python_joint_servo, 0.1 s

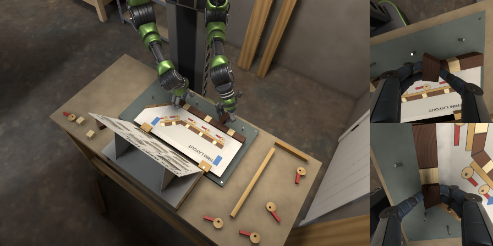R joints -49 19 62 33 -101 60, 333 159 64, 2 -1 -100, 98 -18 2, 28, tips 0 -23 144, 12 22 146, -12 22 146. L joints 26 -19 109 -25 -58 -141, 349 399 102, 0 1 -100, 52 86 0, 28, tips 0 22 144, 12 -23 146, -12 -23 146. Torso joints 823. Base. Camera 1016 521 1094, -47 -24 -85, -44 90 -1
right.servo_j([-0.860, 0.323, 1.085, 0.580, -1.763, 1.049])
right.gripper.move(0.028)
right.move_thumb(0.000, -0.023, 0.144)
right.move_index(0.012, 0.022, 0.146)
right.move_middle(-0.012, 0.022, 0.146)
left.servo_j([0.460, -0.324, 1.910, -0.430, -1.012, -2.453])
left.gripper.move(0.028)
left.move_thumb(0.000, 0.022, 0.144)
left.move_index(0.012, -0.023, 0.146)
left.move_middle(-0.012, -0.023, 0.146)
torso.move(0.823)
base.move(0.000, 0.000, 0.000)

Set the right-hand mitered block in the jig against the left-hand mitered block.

right.servo_j([-0.860, 0.324, 1.071, 0.578, -1.752, 1.041])
right.gripper.move(0.013)
right.move_thumb(0.000, 0.003, 0.134)
right.move_index(0.012, -0.001, 0.137)
right.move_middle(-0.012, -0.001, 0.137)
left.gripper.move(0.013)
left.move_thumb(0.000, -0.004, 0.133)
left.move_index(0.012, 0.001, 0.137)
left.move_middle(-0.012, 0.001, 0.137)
